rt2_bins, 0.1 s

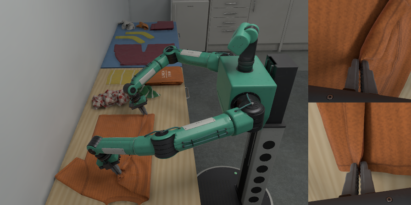R 581 -259 809, -42 1 -91, 91 0 -42, 5. L 692 254 812, -41 -1 -91, -91 -1 41, 5. Base. Camera 451 1201 1896, 4 -82 -57, -100 -3 -3

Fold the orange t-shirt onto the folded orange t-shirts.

0 129 128 129 128 125 128 221 129 128 128 128 126 128 221 128 128 128
